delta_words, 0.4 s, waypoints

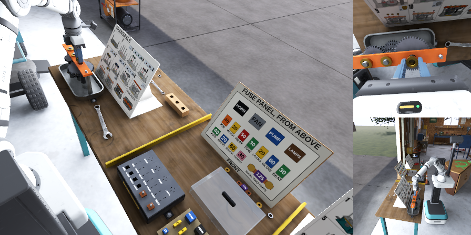R -386 592 913, -1 100 -1, 58 0 -81, 30. Base. Camera 774, 9 71 70, 99 -13 0

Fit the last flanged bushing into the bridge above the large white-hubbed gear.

R down 11 tipaway 0 close 30 B499500500
